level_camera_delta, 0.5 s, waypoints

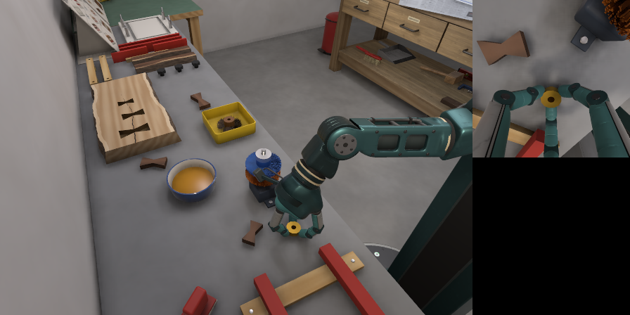R 103 573 377, 0 100 0, 90 0 43, 25, tips 0 -20 152, 18 10 152, -18 10 152. Base. Camera 1430, -3 68 73, 100 4 0

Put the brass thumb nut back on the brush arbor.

R500488500500500500485t500516492i480489488m519489489
